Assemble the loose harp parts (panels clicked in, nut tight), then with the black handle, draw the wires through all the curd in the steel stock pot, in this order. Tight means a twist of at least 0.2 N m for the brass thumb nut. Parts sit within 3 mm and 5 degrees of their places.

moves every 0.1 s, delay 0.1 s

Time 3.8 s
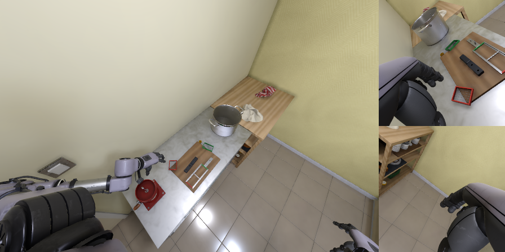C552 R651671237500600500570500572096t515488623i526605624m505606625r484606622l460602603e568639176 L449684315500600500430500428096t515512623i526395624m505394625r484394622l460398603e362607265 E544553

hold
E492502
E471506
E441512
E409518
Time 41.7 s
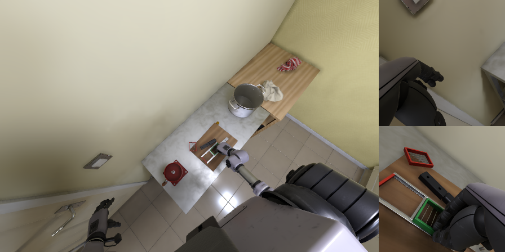C569 R558742289500600500434500575000t515541624i521554626m505554624r488542556l472540551e595643213 L409681204500600500553500415096t515512623i526395624m505394625r484394622l460398603e437605108 E468569

R500499500
R499498501t502511496i499492497m500496499
R500498500t501506498i500495498m500499500r500500502l500500501
R500499500t501505498i500498499r500499503l500499502
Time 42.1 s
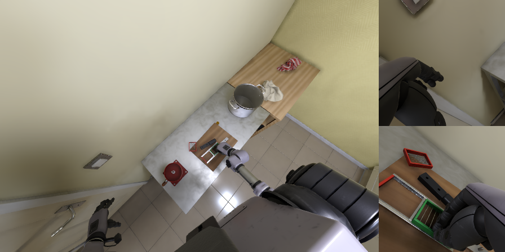C569 R557741289500600500434500575000t515543624i521552625m505552624r488542556l472540551e595643212 L409681204500600500553500415096t515512623i526395624m505394625r484394622l460398603e437605108 E468569

R500499500t501507498r500499503l500499502
R500498500t501509497i500496498m500498499
Rt502510497i500495498m500497499
Rt502510496i499494498
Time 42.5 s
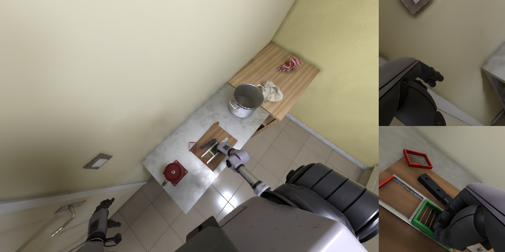C569 R558741289500600500434500575000t515545623i521553625m505551624r488542558l473539553e596642212 L409681204500600500553500415096t515512623i526395624m505394625r484394622l460398603e437605108 E468569

Rt502511496i499493498m500496499r500501499
Rt502512495i499492497m500496498l500501499
Rt502510496i499494498m500497498
Rt501500499i500501499m500503500r500499503l500499502
Rt501489500i501509500m500511501r500499505l501498506
Rt500484501i501512500m500513501r500499506
Rm500510501r500499505l500500504
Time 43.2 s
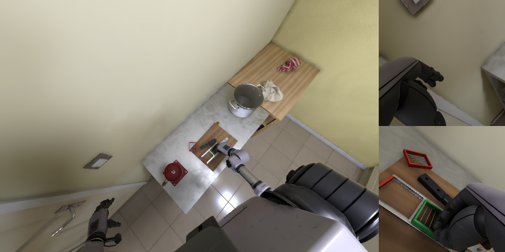C569 R558741289500600500434500575010t515536624i522561625m505561625r489541563l473538558e596642212 L409681204500600500553500415096t515512623i526395624m505394625r484394622l460398603e437605108 E468569

Rl500500502
hold
hold
hold
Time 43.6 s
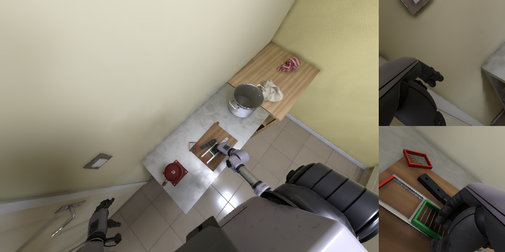C569 R558741289500600500434500575022t515528624i522565625m505565625r489540566l473538559e596642212 L409681204500600500553500415096t515512623i526395624m505394625r484394622l460398603e437605108 E468569

R500500498499500500500
R500500496
R500500495
R500501496
R500503498
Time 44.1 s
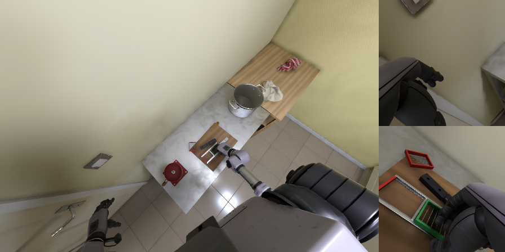C569 R558741287500600499434500575022t515528624i522565625m505565625r489540566l473538559e596642211 L409681204500600500553500415096t515512623i526395624m505394625r484394622l460398603e437605108 E468569

R501504499
R501503500
R501502499
R501501499
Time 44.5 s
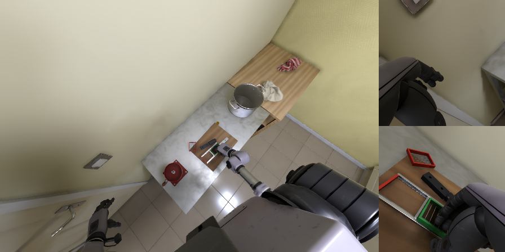C569 R558742287500600499434500575022t515528624i522565625m505565625r489540566l473538559e595642211 L409681204500600500553500415096t515512623i526395624m505394625r484394622l460398603e437605108 E468569

R502500498
R503500497
R503500497
R503499496
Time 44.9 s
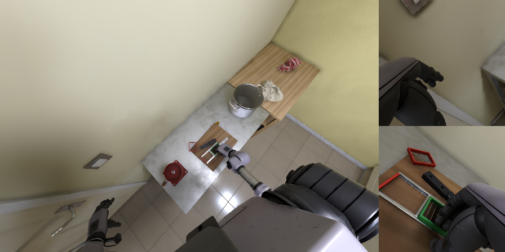C569 R559742286500600499434500575022t515528624i522566625m505566625r489540566l473538559e596642211 L409681204500600500553500415096t515512623i526395624m505394625r484394622l460398603e437605108 E468569

R504499496
R504499495
R503499496
R503499496
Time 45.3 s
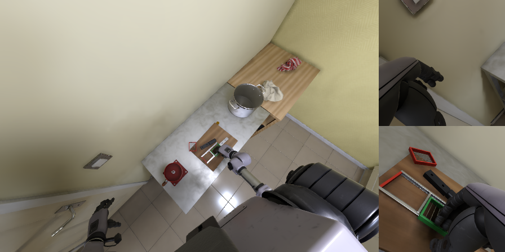C569 R560742284500600500434500575022t515528624i522566625m505566625r489540566l473538559e598641209 L409681204500600500553500415096t515512623i526395624m505394625r484394622l460398603e437605108 E468569

R503499497
hold
R500500500
hold
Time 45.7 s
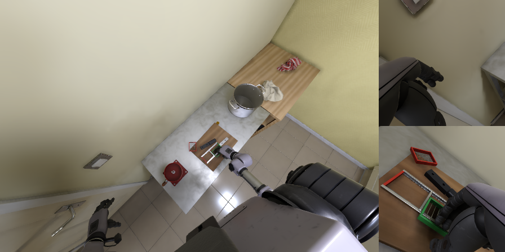C569 R561741283500600499434500575022t515528624i522566625m505566625r489540566l473538559e598640209 L409681204500600500553500415096t515512623i526395624m505394625r484394622l460398603e437605108 E468569

hold
R499499501
R498497502t500498500i500501500m500501500
R496494505t500496500i500504500m500504500
R494493507t500499500i500501500m500501500
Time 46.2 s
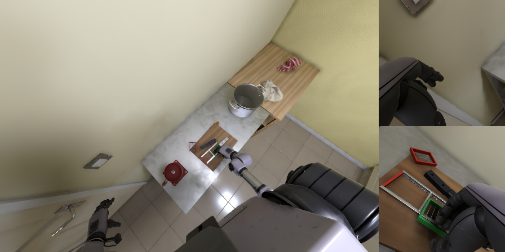C569 R560740284500600499434501575024t514527624i522566625m505566625r489540566l473538559e598640209 L409681204500600500553500415096t515512623i526395624m505394625r484394622l460398603e437605108 E468569

R491494510t501496500i500504500m500504500
R490497511t501498500i500501500m500501500
R491499511t500495500i500505500m500505500
R494500510t500493500i501507500m500507500
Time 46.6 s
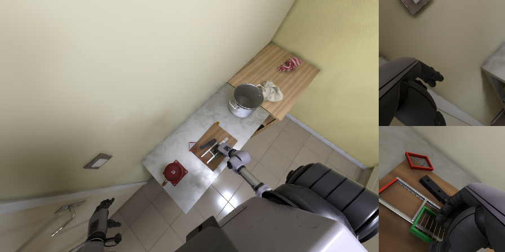C569 R556738289500600499434500575032t515523624i523570625m505570625r489540566l473538559e596642211 L409681204500600500553500415096t515512623i526395624m505394625r484394622l460398603e437605108 E468569

R496500506t500490500i501510500m500510500
Rt500489500i501510500m500510500
Rt500490500i501510500m500510500
hold
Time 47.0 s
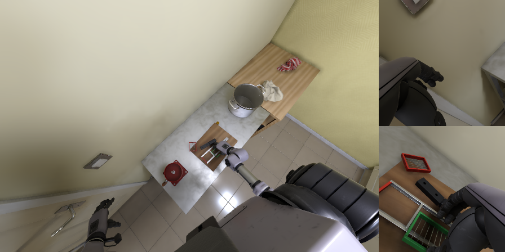C569 R555738290500600499434501575054t515512624i524582625m505582625r489540566l473538559e595643212 L409681204500600500553500415096t515512623i526395624m505394625r484394622l460398603e437605108 E468569

hold
hold
R500500500499500499500
R500501501498500498500
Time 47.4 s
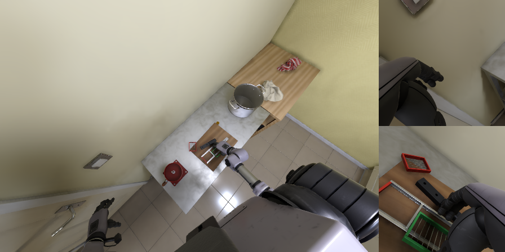C569 R556738290501600498434502575063t515508624i524586625m505586625r489540566l473538559e595643212 L410681204500600500553500415096t515512623i526395624m505394625r484394622l460398603e437605108 E468569

R498503502495500496500
R498506502494500494500
R498510502495500495500
R500512500
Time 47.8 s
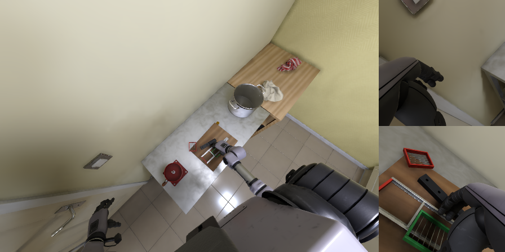C569 R555742291507599491434511575063t515508624i524586625m505586625r489540566l473538559e591645215 L409681204500600500553500415096t515512623i526395624m505394625r484394622l460398603e437605108 E468569

R501510499499500499500
R501506499
hold
hold
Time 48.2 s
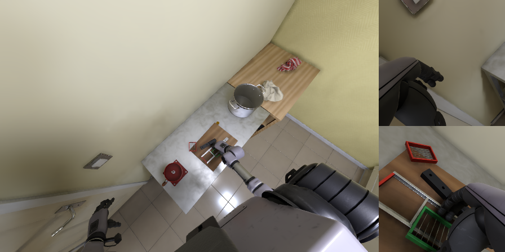C569 R555744290508599491434512575063t515508624i524586625m505586625r489540566l473538559e590646216 L409681204500600500553500415096t515512623i526395624m505394625r484394622l460398603e437605108 E468569

Rt500503500i500498500m500498500
Rt500506500i500495500m500495500
hold
Rt500505500i500495500m500495500
Rt500499500i500495500m500501500
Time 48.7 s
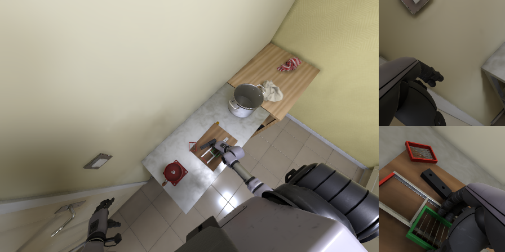C569 R555744290508599491434512575056t515511624i524581625m505582625r489540566l473538559e590646216 L409681204500600500553500415096t515512623i526395624m505394625r484394622l460398603e437605108 E468569

Rt500503500i500498500m500498500
Rt501513499i500495500m500494499r500500498l500500498
Rt501522497i499491499m500490498r500500497
Rt502524496i499489499m500489498r500500497l500500497
Rt502524496i499487499m500487498r500500497
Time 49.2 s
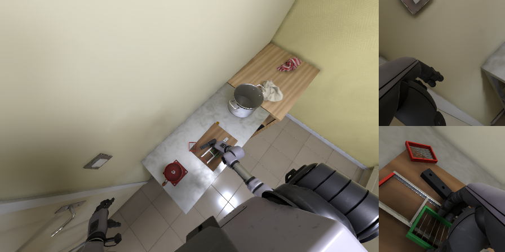C569 R555744290508599491434512575053t515514624i524581625m505582625r489540563l473538557e590646216 L409681204500600500553500415096t515512623i526395624m505394625r484394622l460398603e437605108 E468569

Rr500500497l500500498
Rr500500497l500500498
Rr500500497l500500498
hold
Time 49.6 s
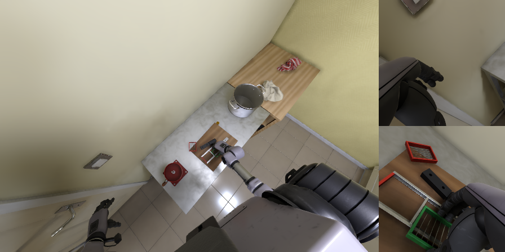C569 R555744290508599491434512575052t515513624i524581626m505581625r489540559l473538555e590646216 L409681204500600500553500415096t515512623i526395624m505394625r484394622l460398603e437605108 E468569

R500499500m500488497r500501497l500501498
R500497500
R499495501501500501500
R498494503503500502500r500502499l500501498
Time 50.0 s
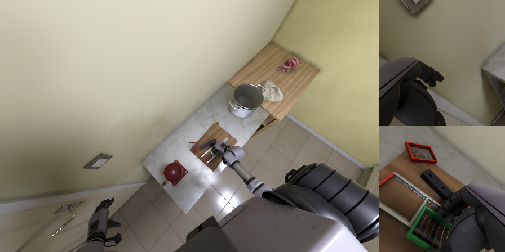C569 R555743290507599492434511575052t515513624i524581626m505581625r488541556l473538553e591645215 L409681204500600500553500415096t515512623i526395624m505394625r484394622l460398603e437605108 E468569

R497496504504500504500
R496498505505500505500
R496500505505500505500
R496500505505500505500
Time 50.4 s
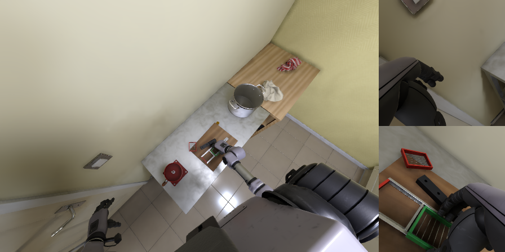C569 R553742293500600499434501575052t515513624i524581626m505581625r488543556l472539551e592645215 L409681204500600500553500415096t515512623i526395624m505394625r484394622l460398603e437605108 E468569

R497500504504500504500
R498500503503500502500
hold
hold
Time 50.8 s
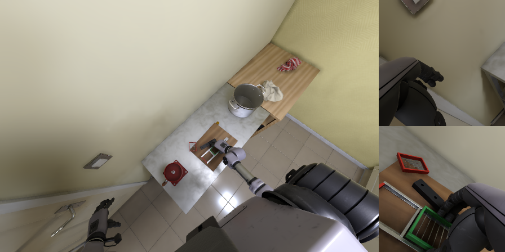C569 R552742294497600503434496575052t515513624i524581626m505581625r488543556l472539551e592645215 L409681204500600500553500415096t515512623i526395624m505394625r484394622l460398603e437605108 E468569

hold
R500501500
R499502500
R499503500
R500503500
hold
